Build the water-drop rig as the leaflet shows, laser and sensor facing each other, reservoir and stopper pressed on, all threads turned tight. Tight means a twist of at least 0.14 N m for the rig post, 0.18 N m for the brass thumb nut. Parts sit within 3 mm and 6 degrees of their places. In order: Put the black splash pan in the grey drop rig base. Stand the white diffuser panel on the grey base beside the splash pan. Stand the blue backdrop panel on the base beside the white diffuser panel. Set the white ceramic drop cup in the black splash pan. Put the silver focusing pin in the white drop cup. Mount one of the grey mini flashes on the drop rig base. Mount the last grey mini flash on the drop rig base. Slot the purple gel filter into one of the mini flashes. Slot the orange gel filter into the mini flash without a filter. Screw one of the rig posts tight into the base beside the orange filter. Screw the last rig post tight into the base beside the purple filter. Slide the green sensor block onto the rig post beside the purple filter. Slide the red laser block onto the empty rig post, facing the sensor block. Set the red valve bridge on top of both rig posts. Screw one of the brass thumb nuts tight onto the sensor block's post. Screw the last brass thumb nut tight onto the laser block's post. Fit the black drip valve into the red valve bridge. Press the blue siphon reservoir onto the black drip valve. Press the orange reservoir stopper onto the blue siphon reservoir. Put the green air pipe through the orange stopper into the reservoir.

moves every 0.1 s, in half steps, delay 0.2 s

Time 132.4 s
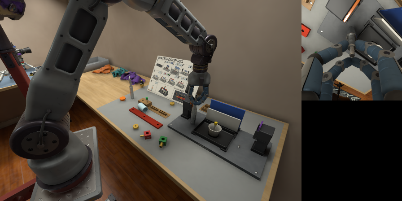C530 R550582393501600500595499470008t519488646i518513647m482505645r482495645e477472355

R483498512502624501500
R486498515502624501500
R491498518501624503500
R496498518501624503500
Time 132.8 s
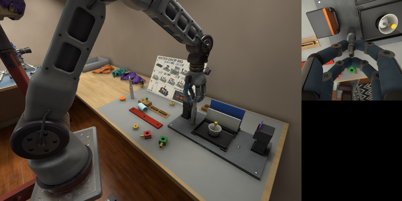C530 R548582395501600500536500407008t519488646i518512647m482505645r482495645e476471356

R500500518502624501500t500516492i500475486m500478487r500522487
R504500518502624501500t500506498i500491497m500492497r500508497
R508500515502616501500t500499500i500501500m500501500r500499500
R506500510500574500500
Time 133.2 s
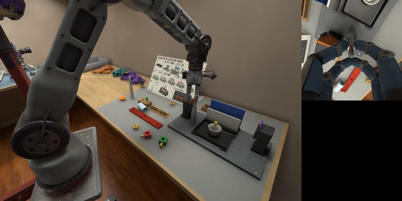C530 R548582399500600500450500414009t519487646i518512647m482505645r482495645e477472357

R500500504500528500500i500501500
R499500502t500500499m500500499r500500499
R500500500500500500500t500498500i500502500m500502500r500498500
Rt500493499i500506499m500508500r500492500
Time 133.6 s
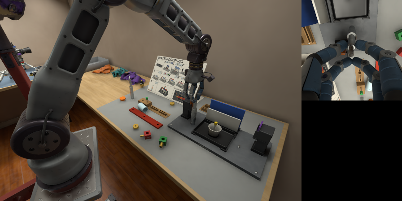C530 R549582400500600500425500434013t519485647i518514647m482507646r482493646e477473358

Rt500491500i500508500m500512501r500488501
Rt500494500i500505500
Rt500499501i500502500m500507501r500493501
R499500497500478500500t500502500
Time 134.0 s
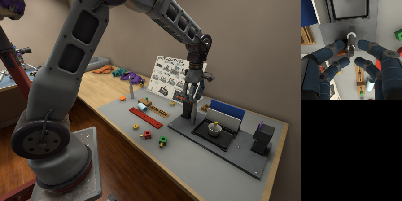C530 R549582400500600500424500434027t519477646i518521647m482517646r482483646e477473358

R495500493500432500500m500502500r500498500
R491500487498394499500
R490500484498378499500
R496500482500376500500
